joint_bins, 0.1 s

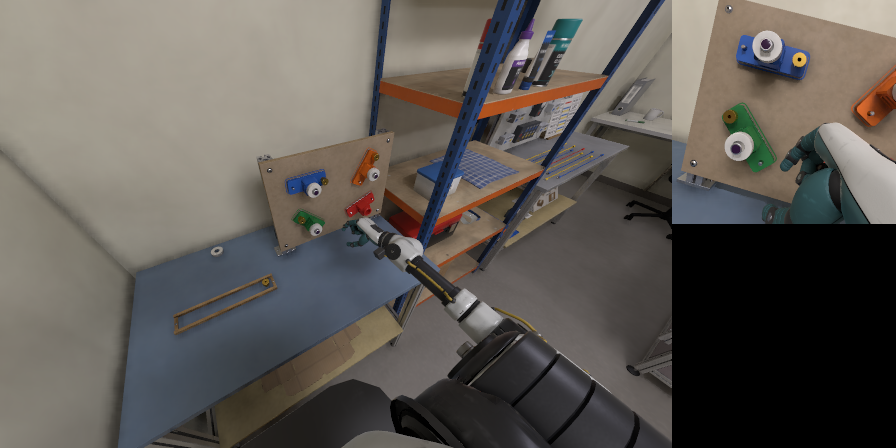R joints -4 43 100 76 -18 -10, 530 -360 979, 58 42 -69, 79 -9 60, 25, tips 15 19 125, 15 74 125, 6 44 74, -10 40 66, -22 39 60. Torso joints 434. Base. Head -30 42. Camera 64 -48 1544, 64 -37 -67, -50 -87 0

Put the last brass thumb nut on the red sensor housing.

133 122 132 120 111 124 65 128 128 128 128 128 128 128 128 128 128 128 128 128 128 128 128 128 128 128 128 128
